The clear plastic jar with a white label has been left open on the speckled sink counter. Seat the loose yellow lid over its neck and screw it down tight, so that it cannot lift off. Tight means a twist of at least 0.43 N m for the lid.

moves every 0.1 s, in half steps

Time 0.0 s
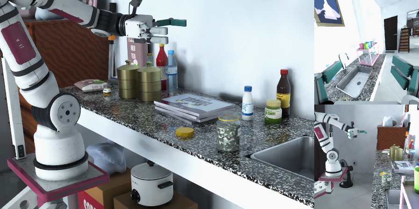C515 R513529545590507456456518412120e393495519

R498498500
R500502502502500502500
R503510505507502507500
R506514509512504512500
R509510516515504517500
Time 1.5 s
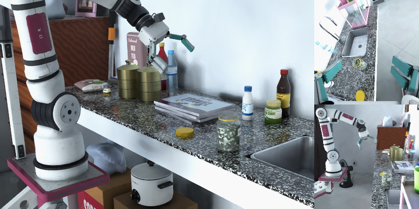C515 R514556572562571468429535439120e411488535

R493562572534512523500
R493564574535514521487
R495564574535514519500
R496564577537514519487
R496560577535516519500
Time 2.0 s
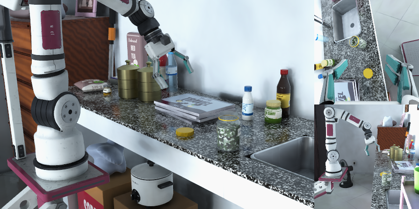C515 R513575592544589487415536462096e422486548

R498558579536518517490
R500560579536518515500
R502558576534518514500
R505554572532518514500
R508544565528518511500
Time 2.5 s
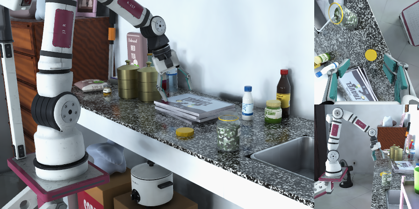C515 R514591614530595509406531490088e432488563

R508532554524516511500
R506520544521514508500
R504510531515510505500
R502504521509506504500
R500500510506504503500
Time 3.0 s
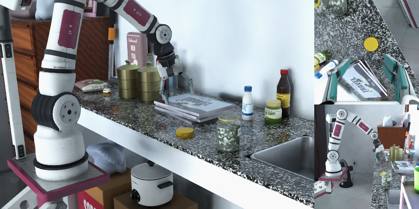C515 R516596623526595519403526504088e438490570

R500498502
hold
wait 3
R498496498
R497494495
hold
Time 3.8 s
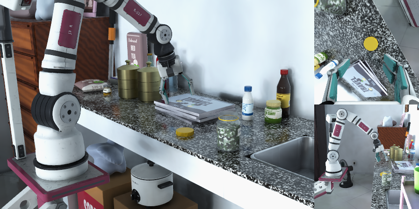C515 R516596623526595519403525505088e439490570

hold
hold
R506510499495494503500
R513524498491490506500
R514534499488486510500
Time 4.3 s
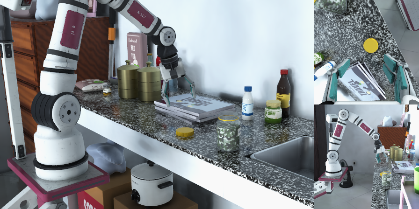C515 R517600623522596516402522499088e441491572

R511538498485482514500
R508546499481478517500
R509554498480476519500
R506558499482476519500
R505566497485480518500
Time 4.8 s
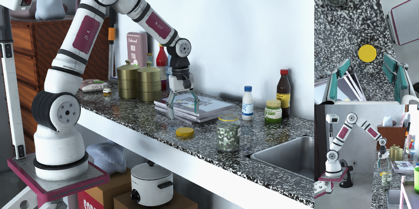C515 R520615623503600502403503476088e456499584

R502568498490488510500e541536542
R500562498
R498546500
R500532498502500498500
R500518500
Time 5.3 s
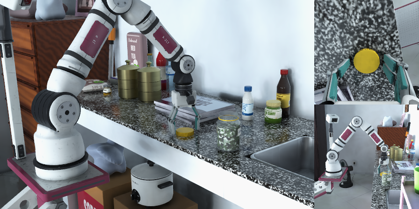C515 R520629623500600500404500472088e464506591

R498508500
hold
R498496498
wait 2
R498496498500500500460
R498496498500500500460
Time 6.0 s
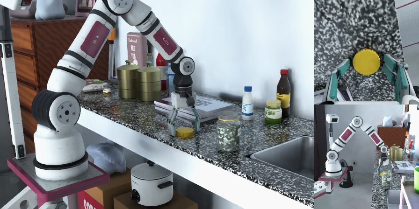C515 R520630623500600500404500472087e465507591

R498496500500500500460
R500496500500500500460
R500496500500500500490
R498496498500500500490
R498494498500500500490
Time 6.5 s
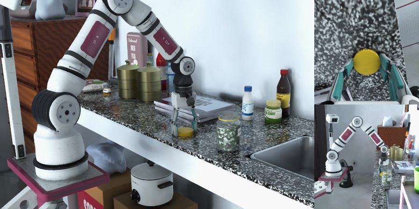C515 R520629623500600500404500472067e465507591

R498482498
R500466498500500498500
R500448498502498490500
R500434498503498482500
R503418492504498476500
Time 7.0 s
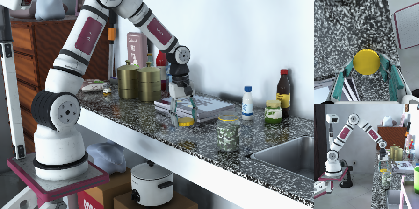C515 R520619623507600502404507472067e458501587

R511406484507496473500
R520402471505494472500
R528408458502494478500
R536426448501494486500
R545438433500494490500
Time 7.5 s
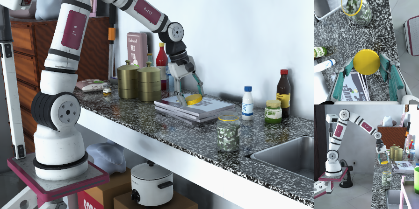C515 R528595612528596507410529467067e444492573

R550456426499494494500
R553470420498494498500
R556484417497494504500
R554494418497494506500
R548504425497496508500
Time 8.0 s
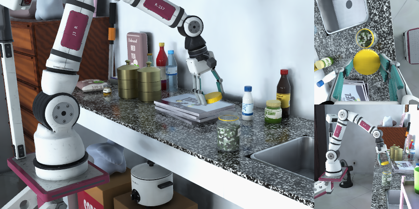C515 R543590591526596507412527461067e449492567

R540510438497496508500e542516506
R533514451497496508500
R523514464497498508500
R513510476497500506500
R504506489497500504500
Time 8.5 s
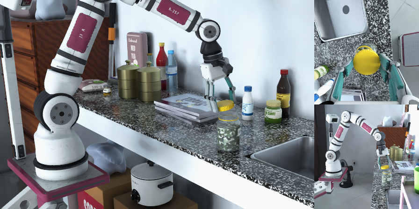C515 R550594581519598505411520459067e459496568

R501500496
hold
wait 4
R498496502
hold
hold
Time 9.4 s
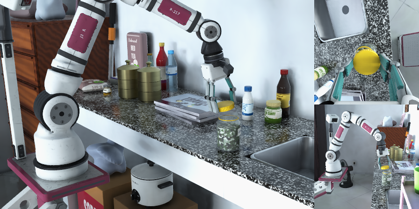C515 R550594581519598504411519459067e459496568

hold
R506508501
R511518504
R509520504
R506512501
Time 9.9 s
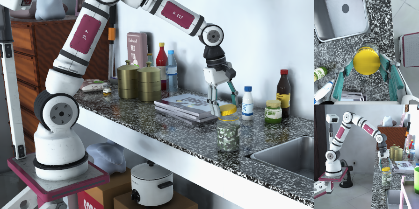C515 R552598582519598504411519459067e462498569

R508504499500500502500
R512500502499500506500
R510500502498500512500
R504502501497500518500
R502502500496500522500
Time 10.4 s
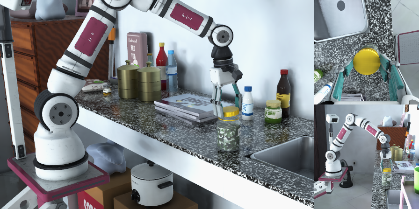C515 R555599582508600502409508458067e468501571

R500504500494500521500
R498502500496500513500
hold
hold
hold
R498502498
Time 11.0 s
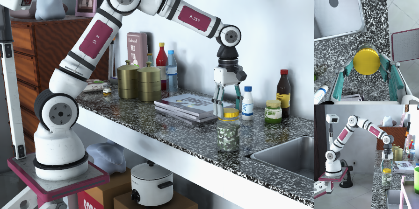C515 R555600582500600500409500458067e474505573

R498504498500500500515
R498502498
hold
hold
R498494500
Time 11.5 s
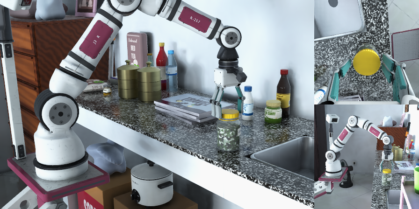C515 R555601582500600500409500458082e474505573

R496482499
R496468501
R498470502
R498482500
hold
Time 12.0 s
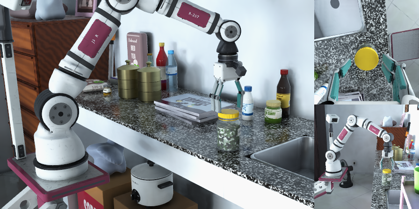C515 R554596582500600500409500458082e472504572

hold
R498496500502500500460
R498496500502500500460
R498496500500500500460
hold
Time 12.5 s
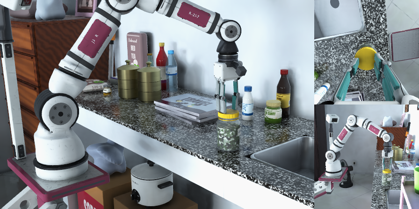C515 R554596583500600500409500458040e472504572

hold
hold
R498498498
R498506498
R498514500
R498520500500506498500
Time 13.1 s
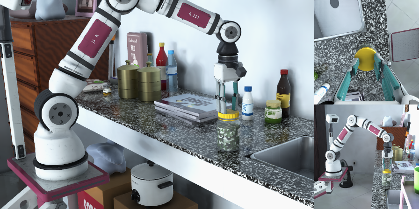C515 R554597582500600500409500458040e473504572

R498528500500514500500
R500532500500526500500
R500532500500536500500
R500532500500552498500
R498532500500570498500
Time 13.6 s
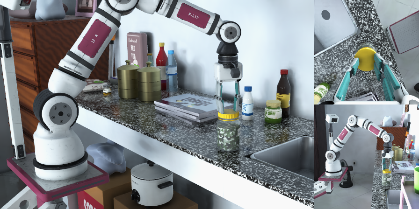C515 R554597582500600500400500492042e473505574

R498532500502586498500e502512531
R500532500502596500500
R498532500500600500500
R498532500500602500500
R498532500500602500500
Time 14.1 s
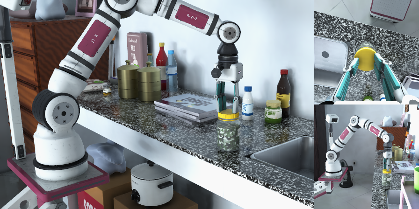C515 R555597582500600501432499573042e472507581

R498532500500602500500
R496532499500602500500e501518541
R496534499500600500500
R496534499500600500500
R496536501500602502500
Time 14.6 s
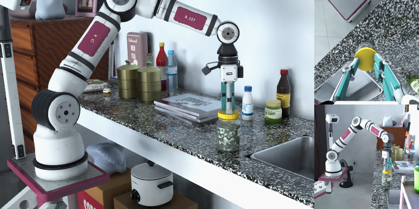C515 R555598582500600501519499598042e471509588

R496538501500604502500
R496538501500600502500e504530545
R495540503500602502500e505534548
R495542503500604502500e506534546
R497542504500604502500e508536544
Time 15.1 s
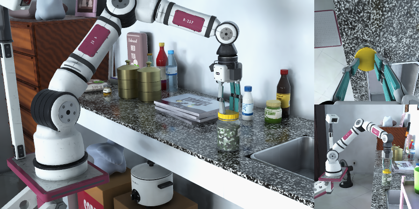C515 R555598582501600501591499542043e471514597

R497544504500600502500e508538544
R497546504500602502500e510542545
R497546504502602502500e512544543
R497548504502602502500
R497548504502602502500
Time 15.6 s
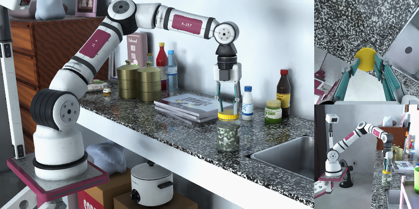C515 R555598582502600500588498452044e471521606

R497548504502588502500
R497548504504574503500
R497548504504558503500
R497548504504548503500e514536523
R497548504504538503500
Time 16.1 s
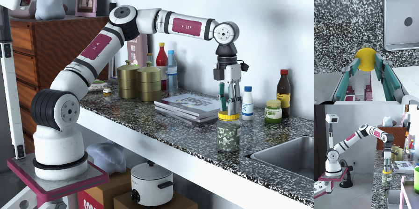C515 R555598582501600499548498413044e472526611

R497548504504530503500
R502500500500490500500
hold
hold
R496502497
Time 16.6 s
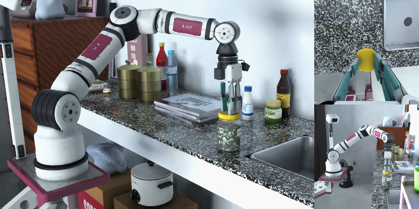C515 R555598582501600499550498414040e472526611

hold
R498500498
R498498498
R498496498
R498500498
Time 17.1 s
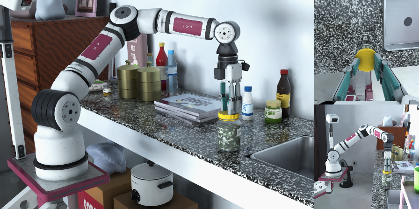C515 R555598582501600499550498414040e472526611

R496506497502500502500
R496514497
R496522497
R496530497
R496538497
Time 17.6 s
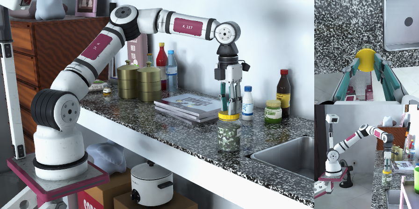C515 R555598582501600500550499414042e472526610

R496540497500504502500
R496542497500506502500
R496542497500510502500
R494542499500516502500
R494542499502518502500
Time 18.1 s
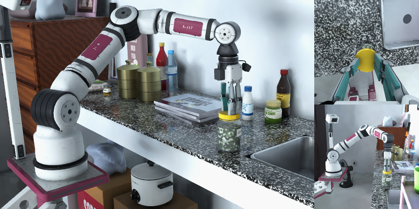C515 R556598582501600499544499410044e472527611

R494542499502518502500
R494542501502516502500
R494542501502514502500
R493542503503512505500
R493542503504512503500
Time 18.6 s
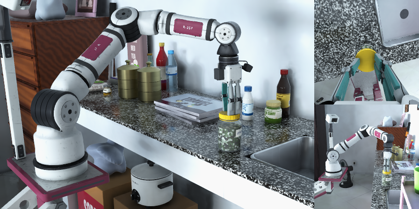C515 R556598581501600499535498406043e473528612

hold
hold
R493546503
R493548503504508503500
R493550503506514503500e512524512
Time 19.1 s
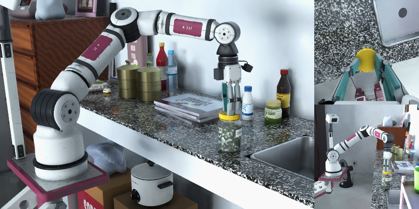C515 R556598581502600498532497405044e472528612

R493550503506518503500
R493550505506516503500
hold
hold
R493532507506502503500
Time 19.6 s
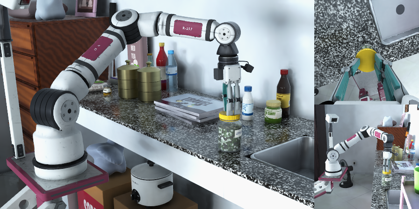C515 R556598581502600497525497403044e473530613

R493514507506500503510
R493496505506500503508
R493478505506500501533
R492454499505500495500
R489436496504500489540
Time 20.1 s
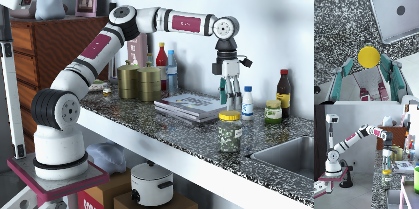C515 R554592582503600500526499403081e471526612

R477426494506500479534
R465424492507500471529e414444501
R452428487508500469500
R442438485507500471500
R440448483506500479500
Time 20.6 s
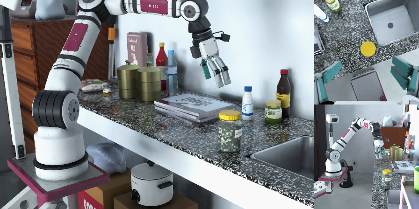C515 R542574579529596507526499403120e447511610

R446462486503500486500
R457472490501500492500
R465480492
R481490494
hold
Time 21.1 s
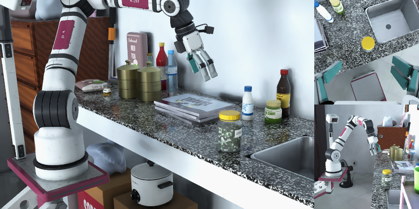C515 R534569577534594508526499403120e433506608

hold
hold
hold
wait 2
R501496496
hold
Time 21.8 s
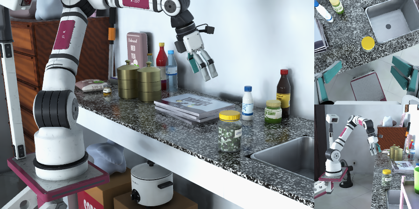C515 R534569577533594508526499403120e434506608

hold
hold
hold
hold
hold
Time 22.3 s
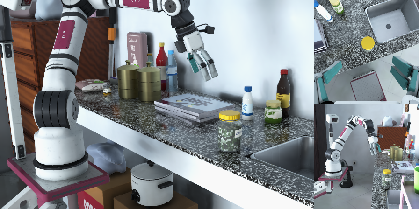C515 R534569577533594508526499403120e434506608

hold
hold
hold
hold
hold
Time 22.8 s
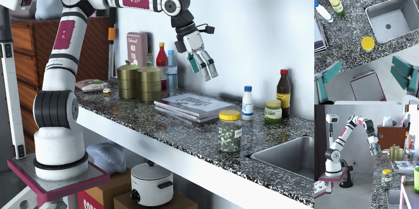C515 R534569577533594508526499403120e434506608

done
